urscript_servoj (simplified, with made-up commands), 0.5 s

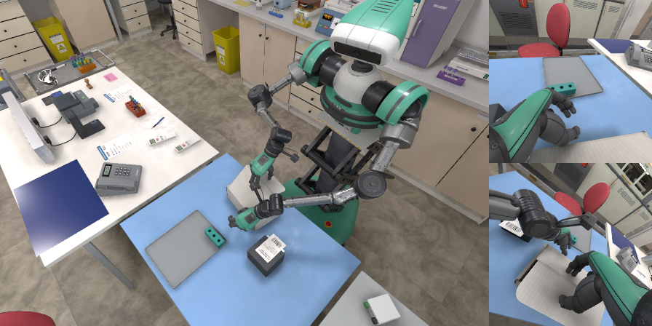R joints 66 23 -69 103 33 -91 68, 505 5 166, -9 0 -100, 100 0 -9, 45, tips 15 17 125, 24 75 125, 6 77 126, -10 40 66, -22 39 60. L joints 63 23 -71 61 62 -31 59, 657 19 62, -1 -66 -75, -98 -14 13, 24, tips 15 -27 124, 24 -66 125, 6 -66 125, -10 -40 66, -21 -39 60. Torso joints 243. Base. Camera 949 535 1070, -36 -55 -75, -82 57 -2
right: servoj([1.1465, 0.3955, -1.2049, 1.7903, 0.5720, -1.5943, 1.1856])
right: rq_move(137)
right: set_thumb([0.015, 0.017, 0.125])
right: set_index([0.024, 0.075, 0.125])
right: set_middle([0.006, 0.077, 0.126])
right: set_ring([-0.010, 0.040, 0.066])
right: set_little([-0.022, 0.039, 0.060])
left: servoj([1.0909, 0.4014, -1.2474, 1.0647, 1.0863, -0.5396, 1.0314])
left: rq_move(191)
left: set_thumb([0.015, -0.027, 0.124])
left: set_index([0.024, -0.066, 0.125])
left: set_middle([0.006, -0.066, 0.125])
left: set_ring([-0.010, -0.040, 0.066])
left: set_little([-0.021, -0.039, 0.060])
set_torso([0.243])
set_base([0.000, 0.000, 0.0000])

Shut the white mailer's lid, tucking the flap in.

right: servoj([1.0718, 0.4863, -1.4193, 1.9734, 0.0222, -1.4981, 1.4380])
right: rq_move(174)
right: set_thumb([0.016, 0.027, 0.123])
right: set_index([0.023, 0.072, 0.124])
right: set_middle([0.006, 0.071, 0.124])
right: set_ring([-0.010, 0.040, 0.062])
right: set_little([-0.020, 0.039, 0.056])
left: servoj([1.0922, 0.4008, -1.2470, 1.0636, 1.0869, -0.5405, 1.0309])
left: rq_move(190)
left: set_little([-0.021, -0.039, 0.059])
set_base([0.000, 0.000, -0.0004])
